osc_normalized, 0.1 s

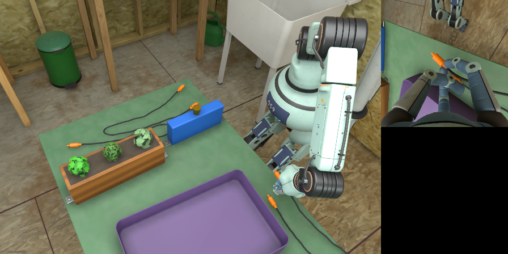R 278 329 869, -16 -49 -85, 7 86 -51, 15, tips 0 28 101, 9 3 142, -9 3 142. Base. Camera 788 649 1723, -30 -57 -77, -91 42 4

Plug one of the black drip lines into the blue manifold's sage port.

[0.043, -0.135, 0.009, 0.071, 0.042, -0.148, 0.99, 0.000, 0.000, 0.000, 0.000, 0.000, 0.000, 0.000, 0.000, 0.000, 0.000, 0.000, 0.000]
